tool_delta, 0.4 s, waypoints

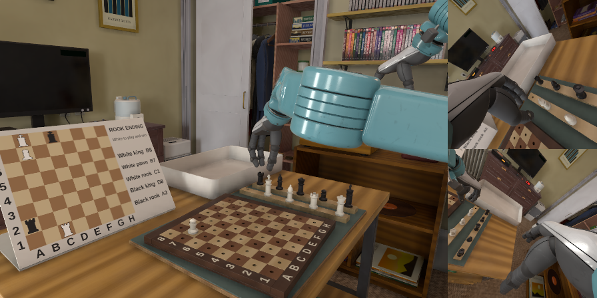R 416 50 795, 0 100 0, -53 0 85, 96, tips 15 -12 123, 21 106 124, 4 106 125. L 109 209 778, 0 100 0, 46 0 -89, 26, tips 15 -26 125, 21 -67 125, 4 -67 125. Base. Camera 325, 0 22 98, 100 -2 0

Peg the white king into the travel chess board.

R500499499500500500500 L524491508500500501499t500500500i500500500m500501500 B500500500
